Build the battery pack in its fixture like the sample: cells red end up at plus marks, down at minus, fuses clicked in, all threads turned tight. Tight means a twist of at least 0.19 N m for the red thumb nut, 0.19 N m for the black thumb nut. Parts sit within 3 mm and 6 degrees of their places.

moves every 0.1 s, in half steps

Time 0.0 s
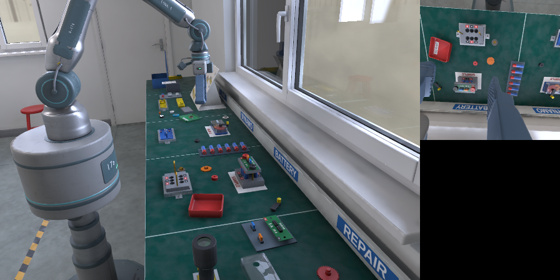C523 R488587542499600500504500600090e410469525

R498498498
E497510
E490535
E481563
E476579
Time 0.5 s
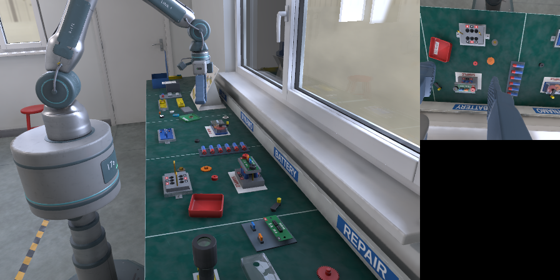C523 R488587542499600500504500600090e410469525

E478573
hold
hold
hold
hold
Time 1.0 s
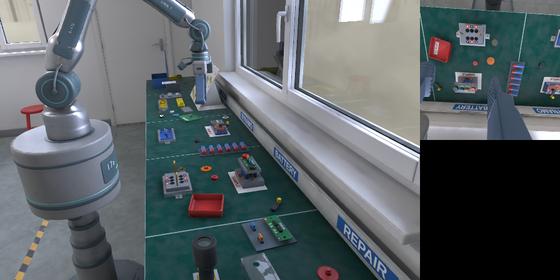C523 R488587542499600500504500600090e410469525

hold
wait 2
B499502500
B496509500
B491521500
B486534500
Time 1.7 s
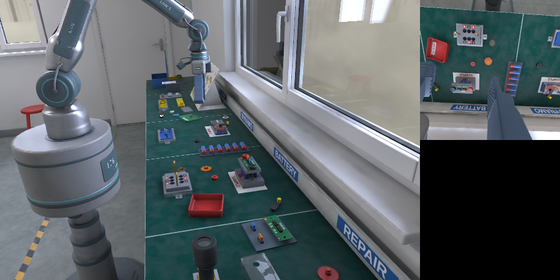C523 R486587547499600500504500600090e409469529

B482546501
B479554501
B477558501
R498498500 B476557500
B477554500
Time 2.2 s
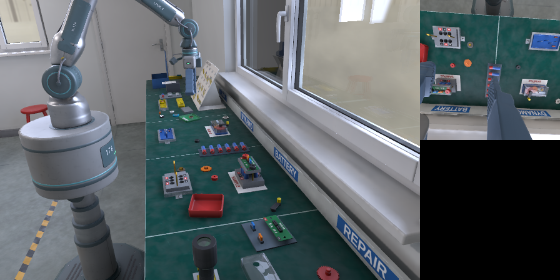C523 R475587577499600500504501600090e399469557

B481547501
B485537501
B490525501
B495512500
hold
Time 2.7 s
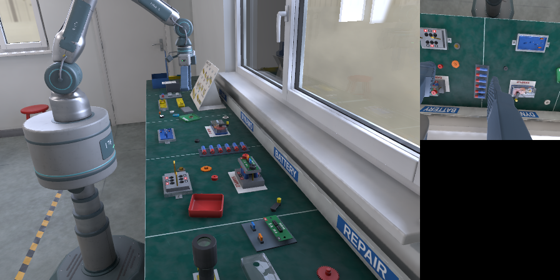C523 R470587592499600499504501600090e393469575

hold
hold
hold
hold
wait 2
R498500498
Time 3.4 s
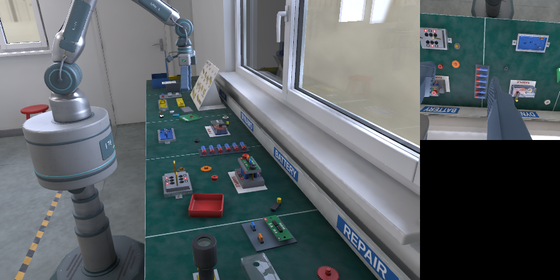C523 R470587591499600500504500600090e393469575

R498506498e504512500
R498518500e504524500
R498530500e502536500
R498540500e504544500
R498548498e506548502
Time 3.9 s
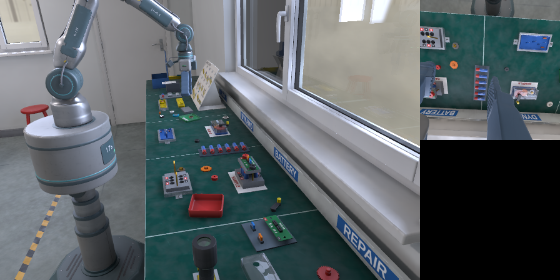C523 R470592591499600500504500600090e393476575

R498554498e510548502
R496546498e506544500
R496538498e502542500
R498536498e502542500
R498538500e504544500
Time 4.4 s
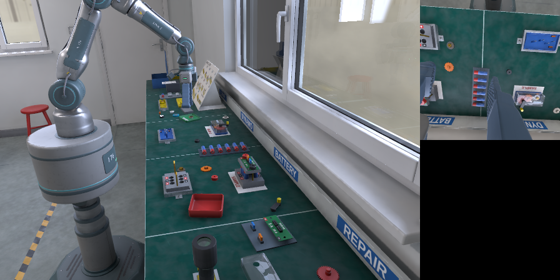C523 R470606591499600500504500600090e393487575

R498540500e504544500
R498540500e504544500
R498538498e502544500
R498540498e504546500
R498540498e504546500
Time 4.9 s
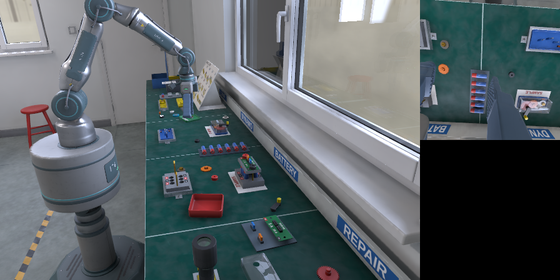C523 R470617591499600500504500600090e393498575

R498540500e504544500
R498540500e504544500
R498538498e502544500
R498540498e502544500
R498540498e502544500
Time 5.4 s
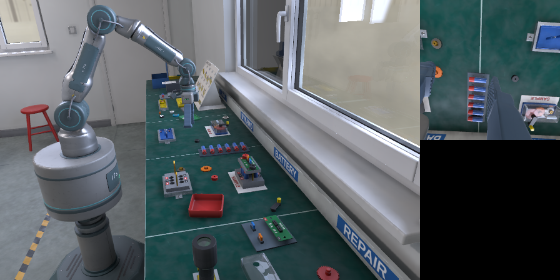C523 R470628591499600500504500600090e393510575

R498536500e500544500
R498524500e496538500
R498510500e498522500
hold
hold
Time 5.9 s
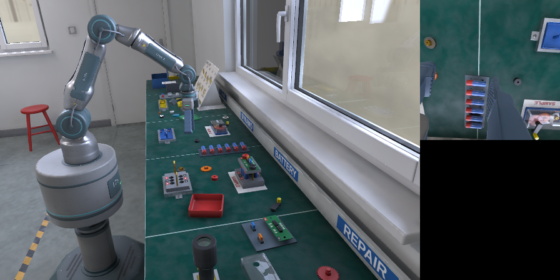C523 R470634591499600500504500600090e392517575

hold
R498500498
hold
R504498498498496500497
R512500500494488498500
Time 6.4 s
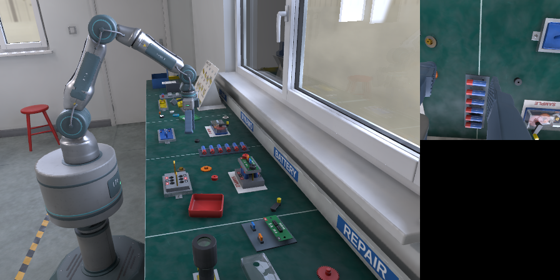C523 R471634591499600499501501600087e393517575

R526500499488476498492
R538500498482462500500
R550502497476454503492
R557502497473448503500
R560502499472446504493
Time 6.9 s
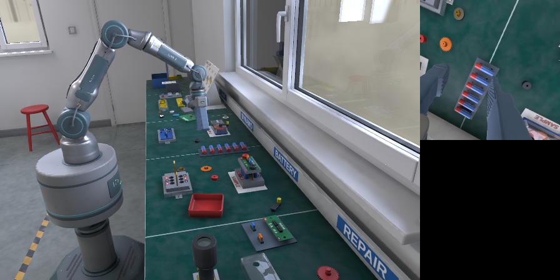C523 R483635591502598480463519591069e402523580

R558502498472446508500
R560502498471448511492
R559500496470448513500
R560500498470450516493
R559500497470450517500
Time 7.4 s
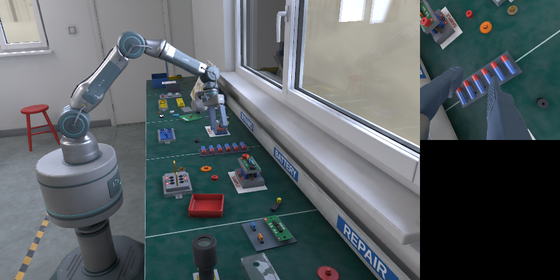C523 R498636591504591459427531561051e414534589

R559500497470452521492
R559500495470452523500
R558500496468454525493
R559500498468456528500
R558498498468456530493
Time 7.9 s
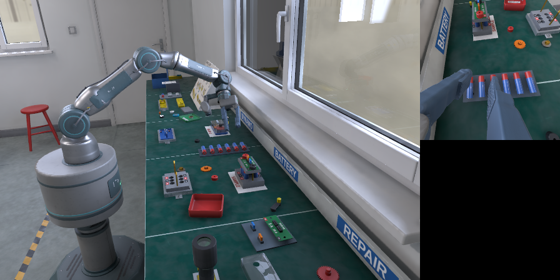C523 R516637591507576436402519511032e427552597

R560500497469458532500
R551512497471464529496
R538540499478474522500
R522552496486484514500
R510548497
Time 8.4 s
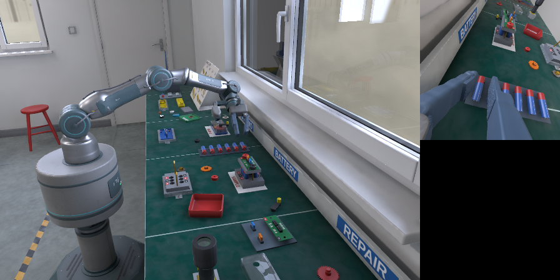C523 R526645591510565424401497485025e436573603

R500532498
hold
hold
R498496498
hold
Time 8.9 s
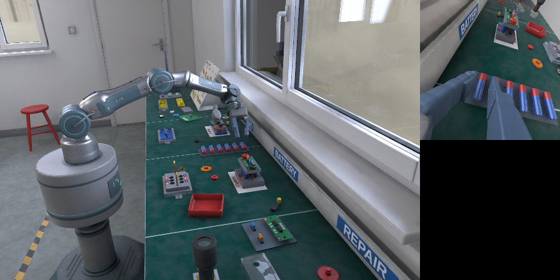C523 R527648591510564424401498485025e437576603

R500504498
R505512497
R505522497500498500500
R503528496
R498530498
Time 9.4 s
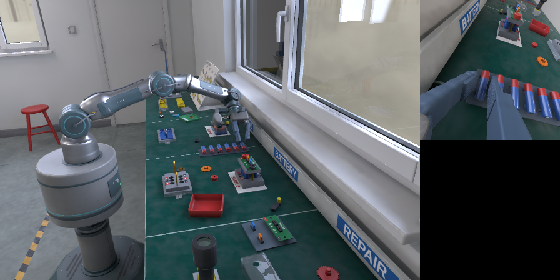C523 R528654590511564424401497484025e438580603

R498526498
R498516498
R500506498
hold
R500498500
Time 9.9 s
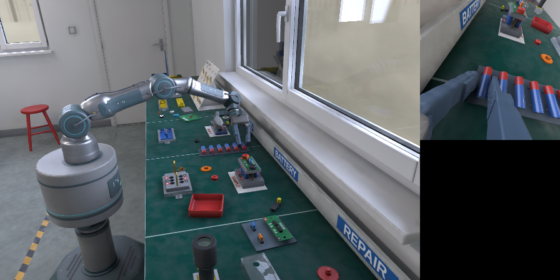C523 R528657590511564424401498484025e439583604

hold
R498498498500500498483
hold
R498498498500500500500
hold
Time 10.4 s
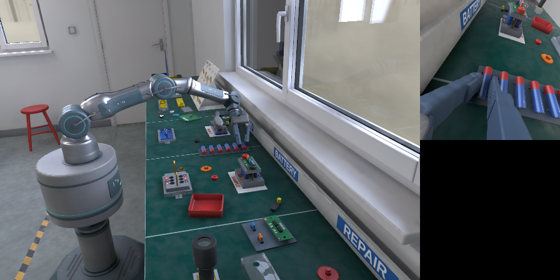C523 R528657591511564424401498484016e439583604

hold
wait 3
R496478497
R496452497500500498500
R490420490501506492500
R481410479503514484500
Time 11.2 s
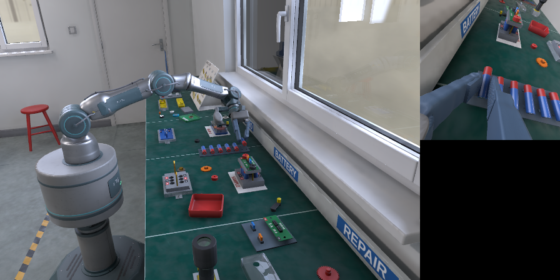C523 R528649590511564424401500486016e437577603

R469430460508524471500
R459460447510534459500
R452480439511540453500
R453484439512542452500
R452484439513542452500
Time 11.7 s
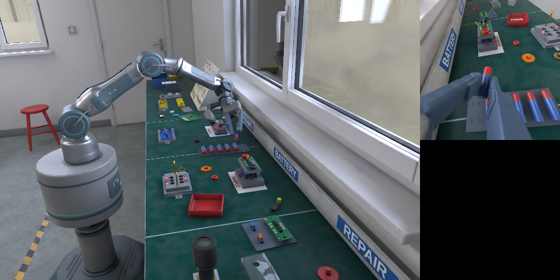C523 R518638577513566426408535516016e429554595

R452482440513542454500
R453482440514542455500
R454484439513542455500
R453484438514542454500
R453484439514542453500
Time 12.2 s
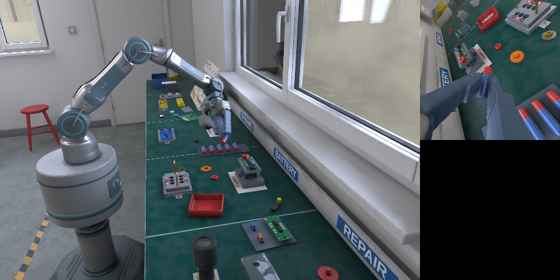C523 R506635561514569429443564551016e419538585

R452482439513542454500
R453482441513544455500
R454484441513544456500
R453484440513544456500
R452484438514544456500
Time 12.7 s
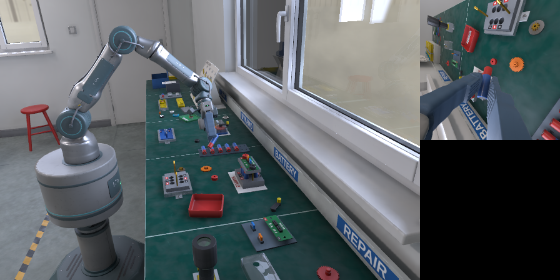C523 R495631545516571432497570572016e409527576

R454482439514544455500
R453482440514544457500
R454484442514544457500
R454484441515544458500
R454484441515544458500
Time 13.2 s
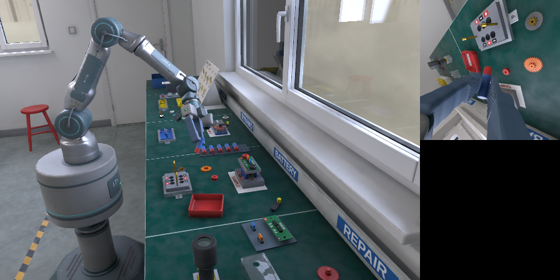C523 R483627530518573435551550570016e397519568

R452484440515546457500
R452484441515546457500
R452482440516546459500
R454486442516544460500
R459508447513542464500
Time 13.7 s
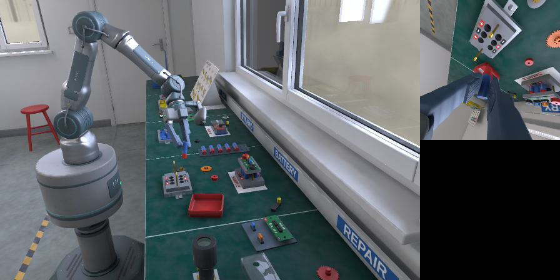C523 R471624514520576438588513546016e385513561

R465536455513536470500
R480564473507522481500
R491576490
R498568501
R497548503
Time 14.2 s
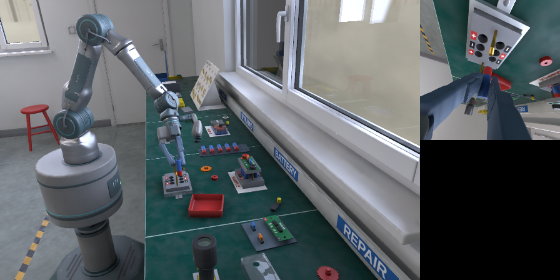C523 R466639507521576439595498530016e392517557

R497524503
R498506501
hold
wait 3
R498496501
R498494501
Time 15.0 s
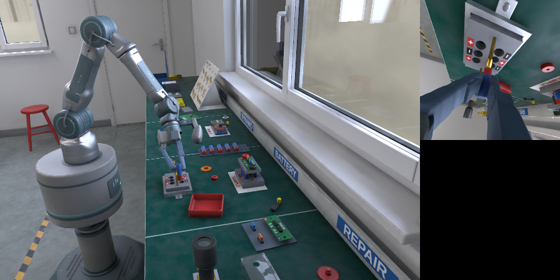C523 R466643508521576439595498530016e395518557

hold
hold
hold
R500498500
R504498499502500501500
R506500500
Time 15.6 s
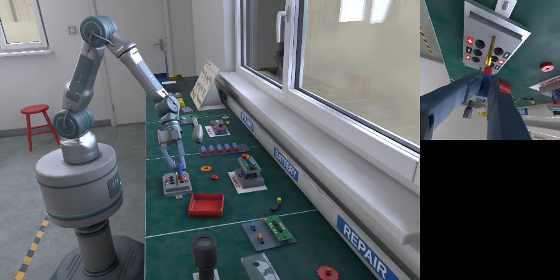C523 R467642507521577439595498530016e395518557

R504502501502502501500
R499504502
R498502501
R498504499
R498506499
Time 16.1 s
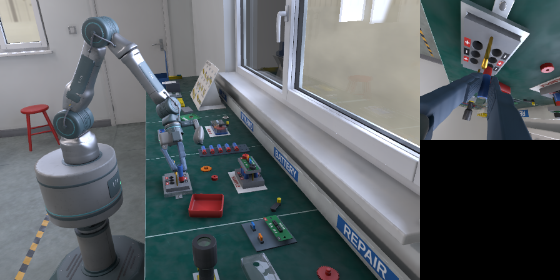C523 R467644508520577440596498529016e396519557

R498506501
R498506501
R498504501
R498504499
R498506501
